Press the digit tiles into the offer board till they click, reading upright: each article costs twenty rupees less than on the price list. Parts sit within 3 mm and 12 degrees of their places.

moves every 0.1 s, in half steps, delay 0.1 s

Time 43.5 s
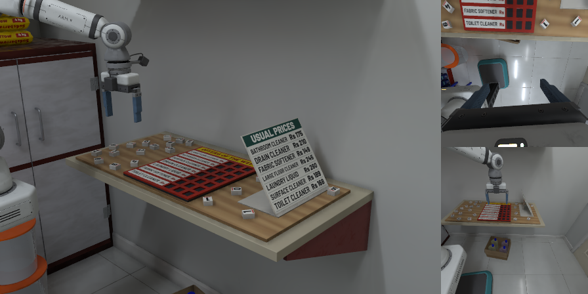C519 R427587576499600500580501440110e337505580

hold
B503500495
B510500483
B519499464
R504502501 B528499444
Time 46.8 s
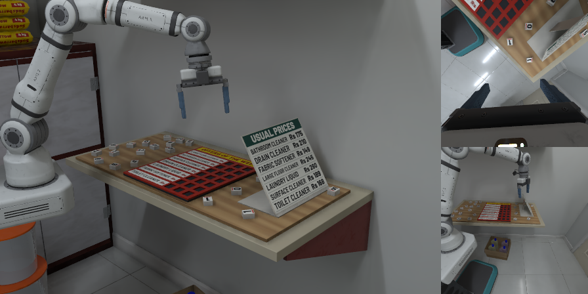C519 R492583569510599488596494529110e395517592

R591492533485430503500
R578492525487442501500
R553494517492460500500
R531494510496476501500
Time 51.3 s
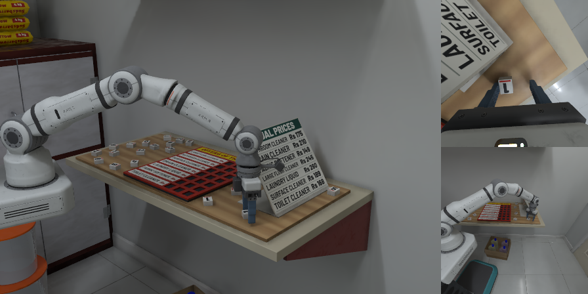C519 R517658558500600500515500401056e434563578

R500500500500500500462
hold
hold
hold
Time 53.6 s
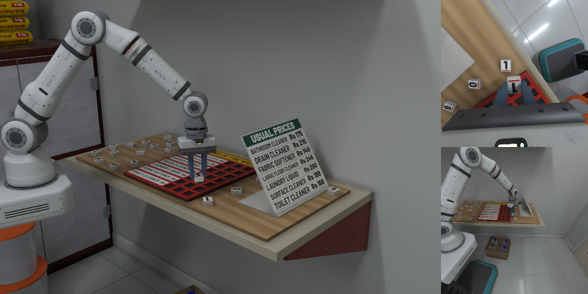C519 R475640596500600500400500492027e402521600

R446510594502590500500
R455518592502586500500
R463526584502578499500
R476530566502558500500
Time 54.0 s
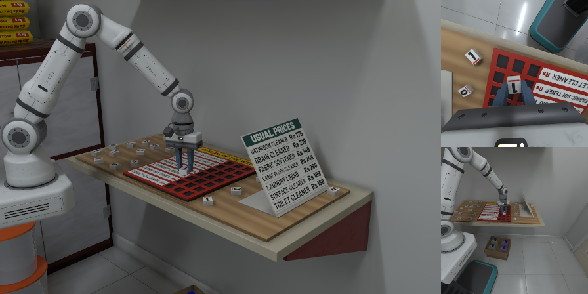C519 R465642615500600500414500551027e399519608

R484528548502536500500
R494524525500518500500
R498522510
R500516500
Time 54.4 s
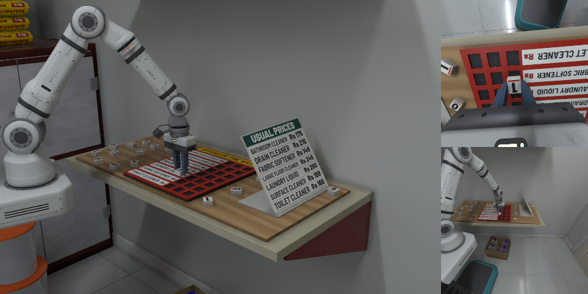C519 R462648624500600500428500570027e401521612

R500510498
hold
hold
hold
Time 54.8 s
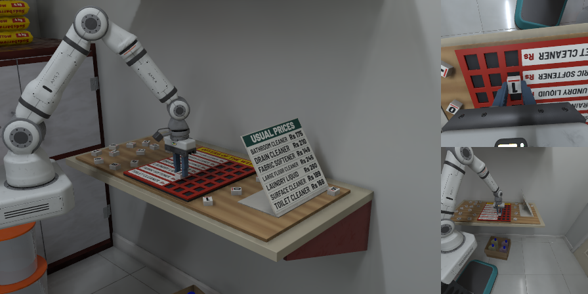C519 R462650624500600500428500570027e402522612

R499502496
R498506493
R498516493
R499524498
R500528500
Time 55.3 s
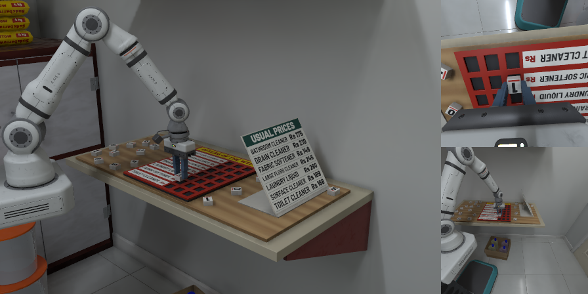C519 R462653623500600500428500570027e403523612

R500530500
R500528500
R500528498
R500514498
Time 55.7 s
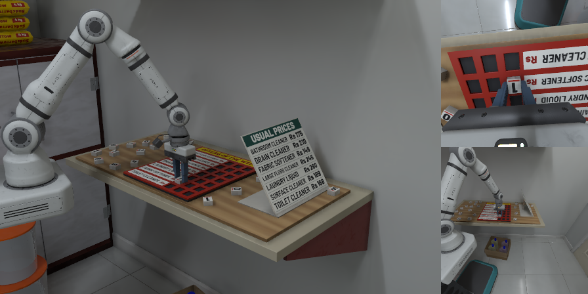C519 R462655623500600500428500570027e405524612

R500500498
R500496498
hold
hold
R500498498500498500510
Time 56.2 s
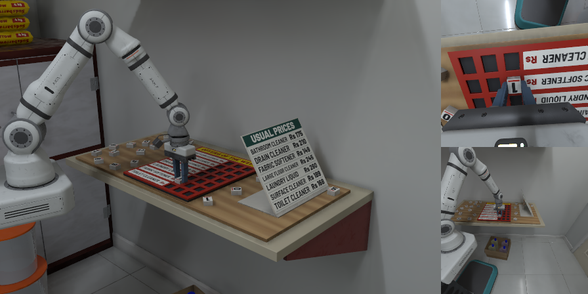C519 R462655623500600500428500569027e405524612

R500498498500498500506
hold
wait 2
R500492498
R500474500500500500500
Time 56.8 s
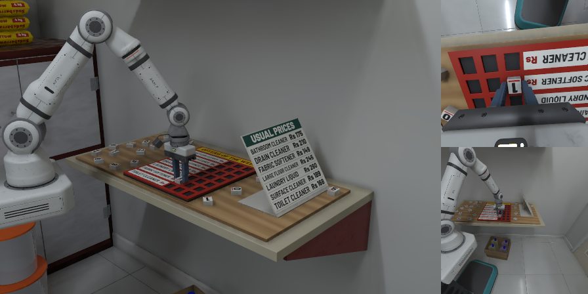C519 R462655623500600500428500569033e404523612

R497458503500498500508
R478452513500486500500
R456454526500468500500
R434464542500452500500
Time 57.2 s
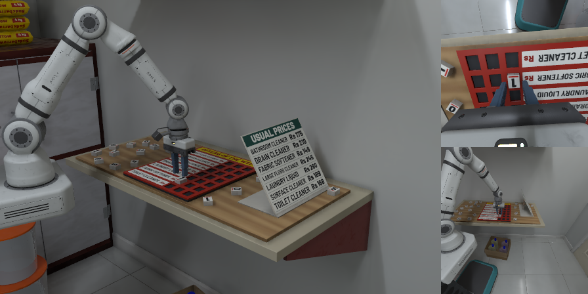C519 R459647625500600500424500564041e396518612

R420476550500440500500
R414488555500434500500
R414492557500434500500
R414496557500434500500
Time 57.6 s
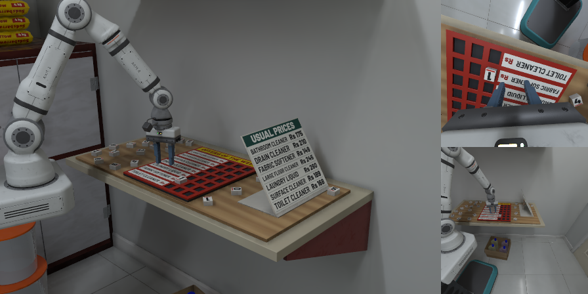C519 R443642635501600500404501527041e384512615

R412498555500434502500
R412500555500434502500
R414500555500436502500
R414502557500436502500
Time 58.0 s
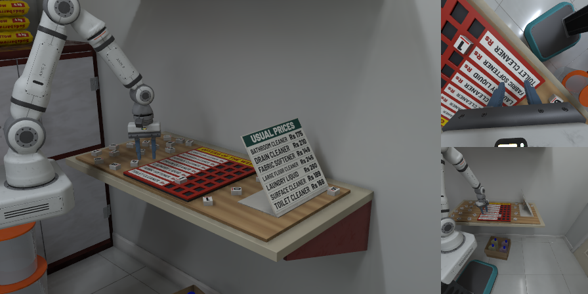C519 R426642647500600500402500480041e375509619

R414504557502434500500
R412508555502434500500
R415514553501436502500
R424526551500442502500
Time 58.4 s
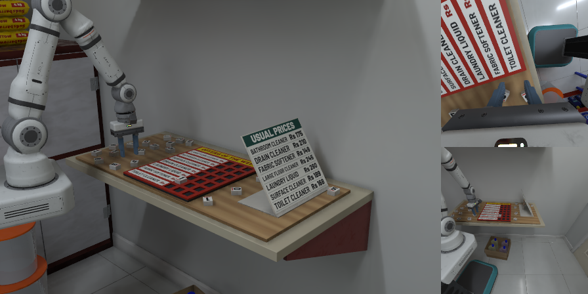C519 R408643658501600500422500438041e368508623

R436538544500450502500
R456538530502466500500
R473532516502480500500
R488520507
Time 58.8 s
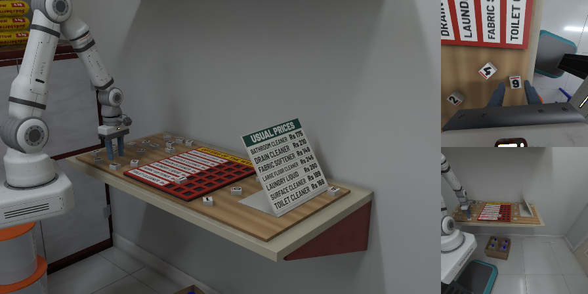C519 R396650666500600500445500417041e368510630

R497510503
hold
R500500500500500500500
R500500500
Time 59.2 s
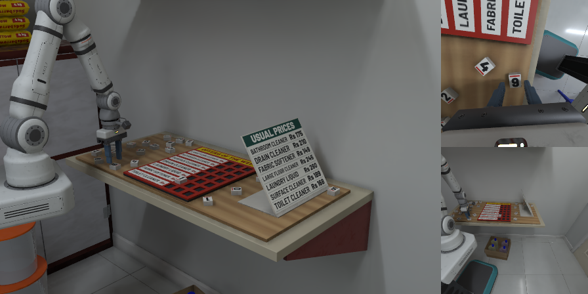C519 R395652666500600500447500415041e369511632

hold
R500502498
R503516497
R503528495
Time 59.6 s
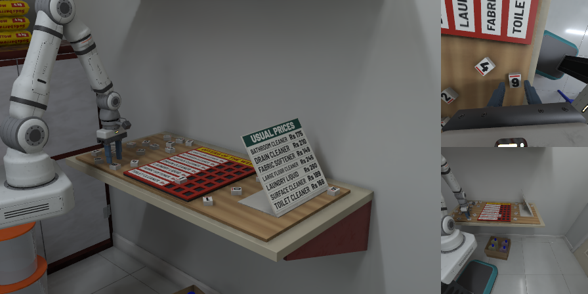C519 R395652666500600500447500415041e369511633

R503526495
R502514499500500500477
R500506500
R500504500
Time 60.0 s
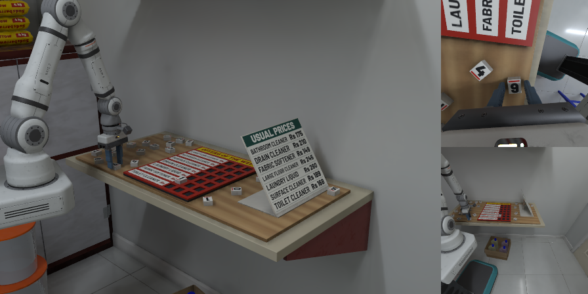C519 R396657666500600500447500415037e372513636

R500502500
hold
hold
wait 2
R500480500
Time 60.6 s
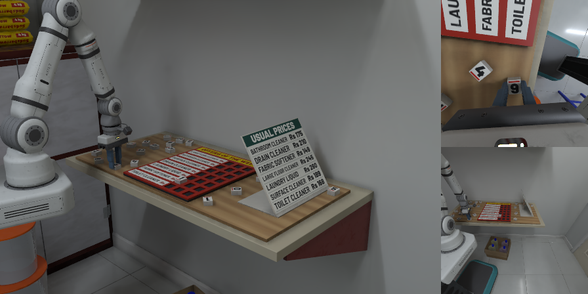C519 R396657666500600500447500415027e372513636

R504458499500502500500
R527442492500514500500
R553442486500528500500
R583452479500542500500
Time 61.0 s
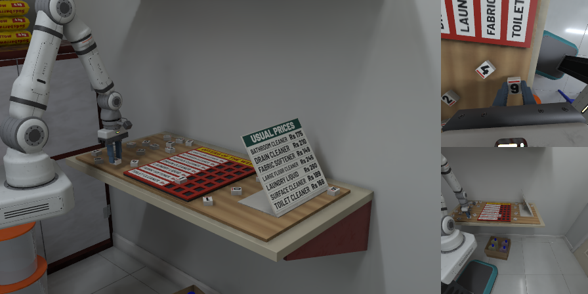C519 R399649665500600500441500419027e368509627

R601464475500550500500
R609478473500556500500
R611486474498556500500
R609490473498556500500
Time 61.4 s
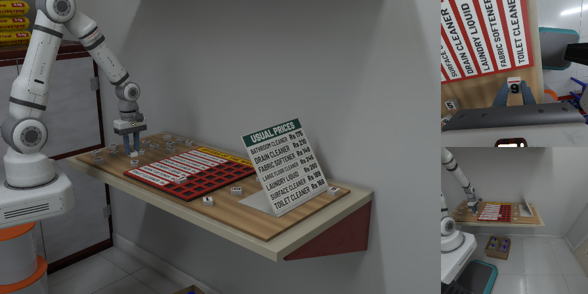C519 R420642660499600501416500445027e376511624

R609494473500556498500
R609496473500556498500
R609498473499556498500
R611500474498556500500
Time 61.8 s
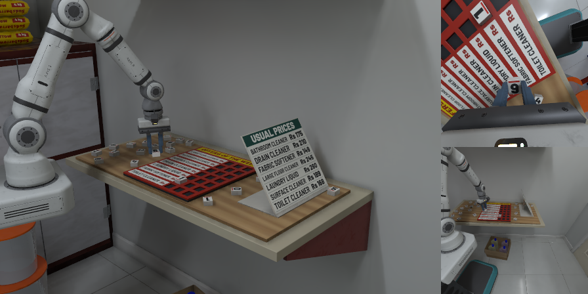C519 R442640654499600501402500482027e387515623

R609500473500556500500
R609502473500556498500
R609504475500556498500
R609508475500556498500
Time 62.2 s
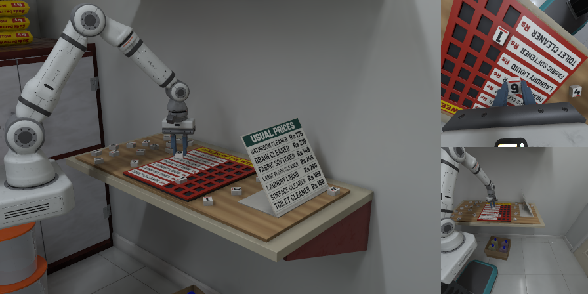C519 R465641648500600500403499522027e401523622

R609512473500554498500
R603520474500552498500
R592528477500548500500
R572532483500538500500
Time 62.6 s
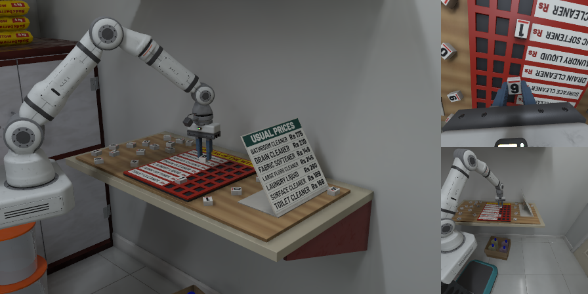C519 R487644643500600501418499557027e415534621

R550530488499526498500
R524524496499512498500
R506520499
R500514500
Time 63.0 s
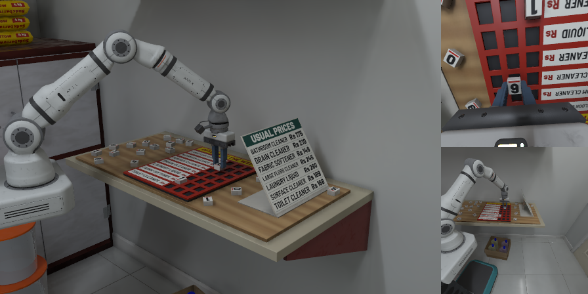C519 R496650641500600500428500570027e420541621

R500508500
hold
hold
R500500500
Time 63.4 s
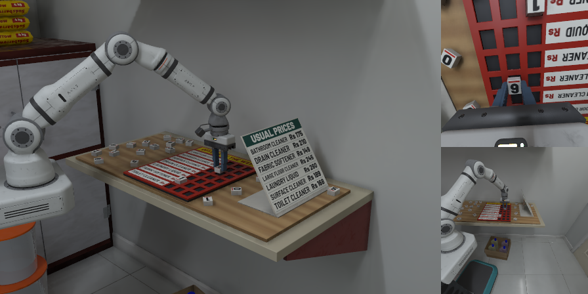C519 R496652641500600500428500570027e421541621

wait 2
R498504501
R498512501
R498522501
R498530501
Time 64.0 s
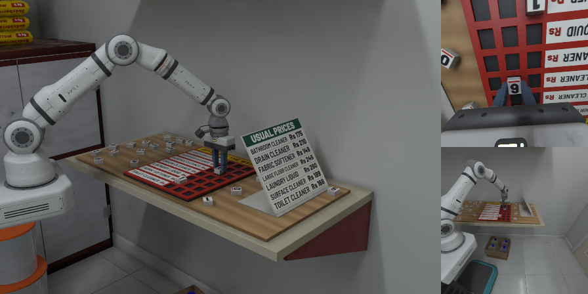C519 R495654641500600500428500570027e421542621

R500534500
R500534500
R500518500
R500498500
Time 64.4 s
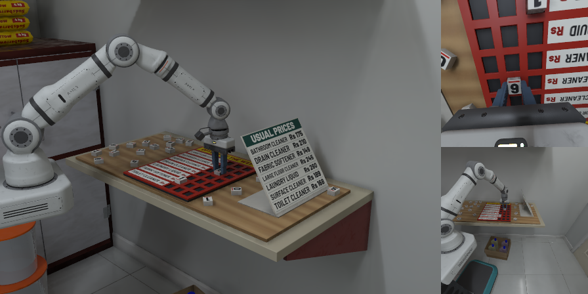C519 R495655641500600500428500569027e422543621

R500494500
hold
hold
R500496500500500500510
R500496500500500500506
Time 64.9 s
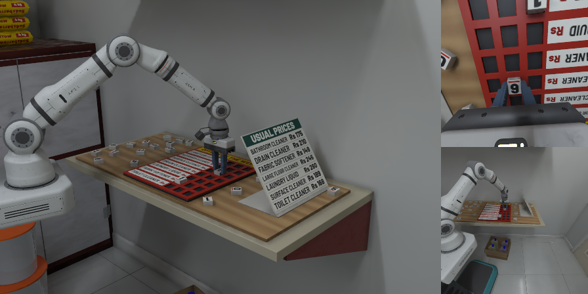C519 R495655641500600500428500569027e421543621

hold
hold
R498498500
R498494500
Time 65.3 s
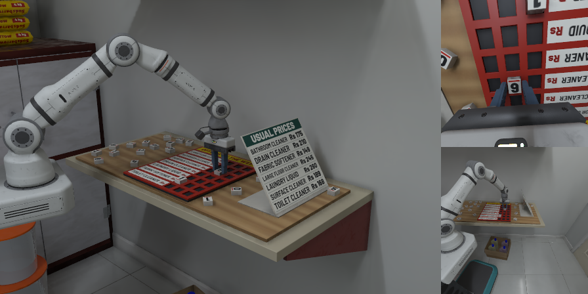C519 R495654641500600500428500569033e421542621

R500476500
R497460503500500500508
R481450520500496500500
R462452544500492500500
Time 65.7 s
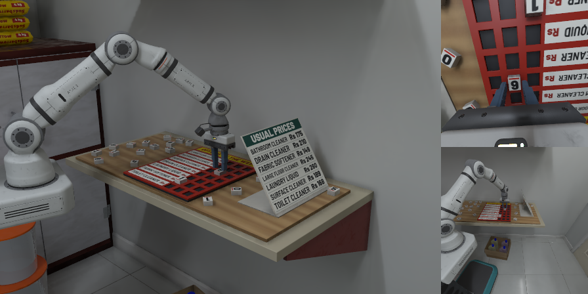C519 R495649642500600500428500569040e418539621

R442462568500488500500
R431474580500486500500
R425486587500484500500
R425492589502484500500
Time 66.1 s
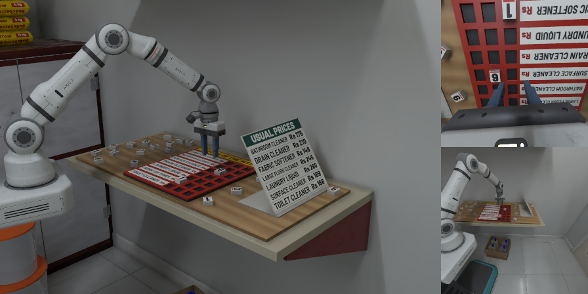C519 R483642656500600500422501563041e409532628

R425496589502484500500
R423496588500484502500
R425498589500484500500
R425498589500484500500
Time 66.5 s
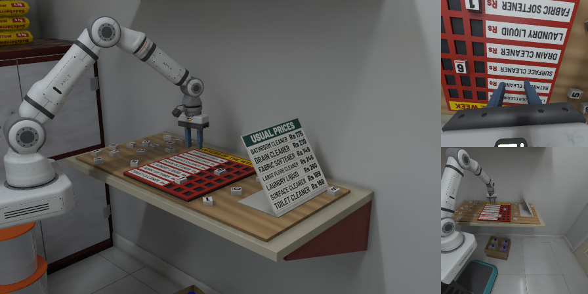C519 R468641674500600500415500553041e401528636

R425500587502484500500
R425498589501484502500
R425500589500484502500
R425500589500484500500
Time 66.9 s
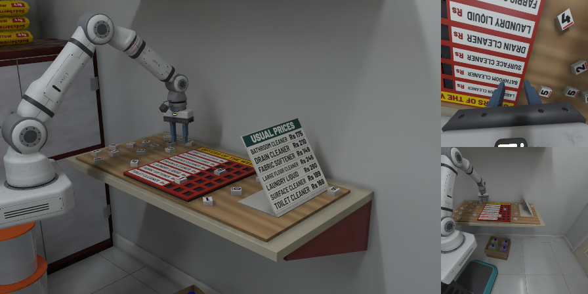C519 R452641693500600500410500543041e394528645

R425500589502484500500
R425500587502484500500
R425504587500484500500
R425506589500484500500
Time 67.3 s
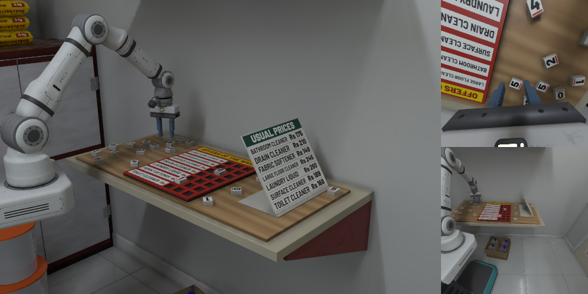C519 R437641711500600500405500532041e387529653

R425510589502484500500
R425516587501484502500
R432530578500486502500
R443540566500488500500
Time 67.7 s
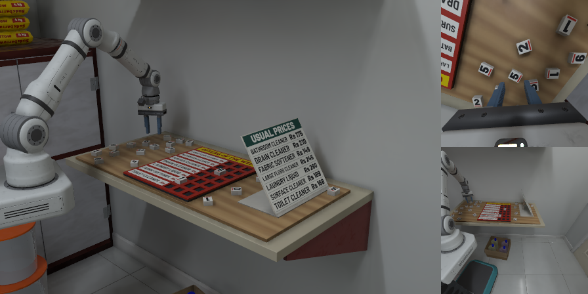C519 R422644729500600500402500521041e381535664

R462540544502492500500
R479532526502496500500
R491520510
R495510505
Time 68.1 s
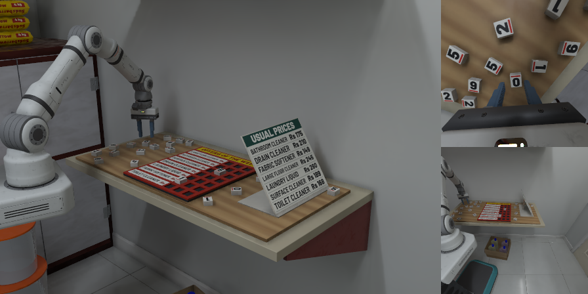C519 R415651737500600500401500517041e380540670

hold
R500500498
hold
hold
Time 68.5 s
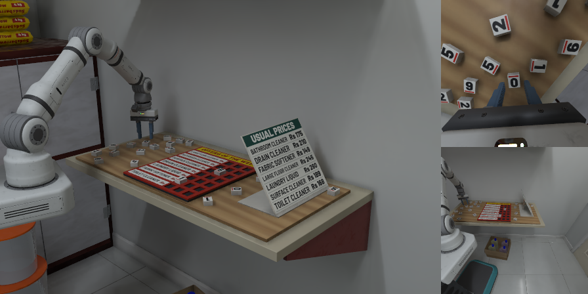C519 R415652738500600500401500517041e380540670

R501516496500498500500
R501530494
R501530494
R500514498500500500477
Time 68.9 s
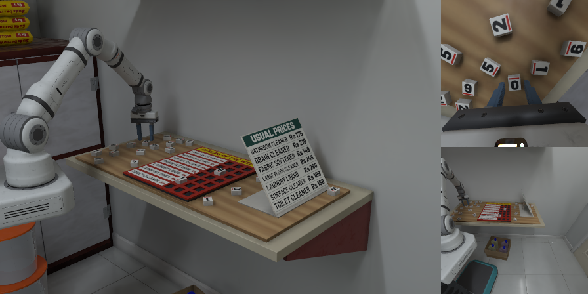C519 R415656737500600500401500516041e381542671

R500504500
R500502500
R500502500
hold
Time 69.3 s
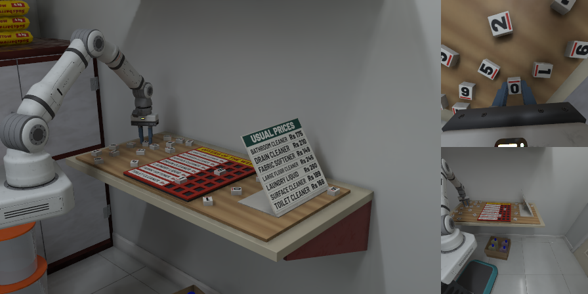C519 R415657737500600500401500516027e381542671

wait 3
R500480500
R501458496
R515442479500504500500
R532442454500508500500
